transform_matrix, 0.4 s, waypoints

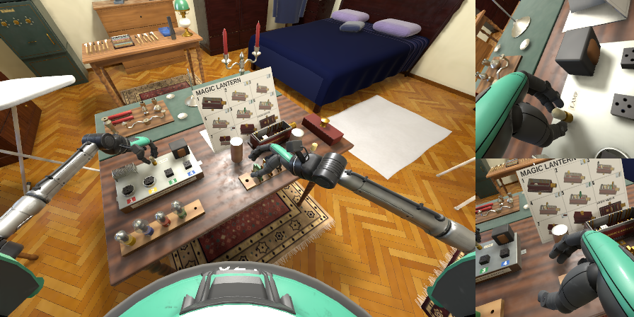R 400 -66 208, 1 74 -67, 100 -2 -1, 52, tips 15 13 124, 24 80 125, 6 80 125, -10 40 66, -21 39 60. L 531 351 89, -1 -1 -100, -96 27 1, 20, tips 15 -30 124, 24 -64 126, 6 -65 125, -10 -42 57, -22 -41 52. Base. Head 0 50. Camera 75 -21 642, 63 1 -78, 0 -100 -1
right matrix: 0.022 1.000 0.010 0.400 0.671 -0.022 0.741 -0.066 0.741 -0.010 -0.671 0.208; gripper: 0.052; thumb: 0.015 0.013 0.124; index: 0.024 0.080 0.125; middle: 0.006 0.080 0.125; ring: -0.010 0.040 0.066; little: -0.021 0.039 0.060
left matrix: -0.266 -0.964 -0.011 0.531 -0.964 0.267 -0.005 0.351 0.008 0.010 -1.000 0.089; gripper: 0.020; thumb: 0.015 -0.030 0.124; index: 0.024 -0.064 0.126; middle: 0.006 -0.065 0.125; ring: -0.010 -0.042 0.057; little: -0.022 -0.041 0.052
base: 0.000 0.000 0.000
head: -0.001 0.872

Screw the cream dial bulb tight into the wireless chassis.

right matrix: 0.023 1.000 0.010 0.401 0.671 -0.023 0.741 -0.067 0.741 -0.010 -0.671 0.208; little: -0.021 0.040 0.059
left matrix: 0.534 -0.845 0.000 0.534 -0.845 -0.534 -0.013 0.350 0.011 0.007 -1.000 0.089; gripper: 0.026; thumb: 0.015 -0.027 0.124; index: 0.023 -0.067 0.126; middle: 0.006 -0.068 0.125; ring: -0.010 -0.041 0.064; little: -0.022 -0.040 0.058
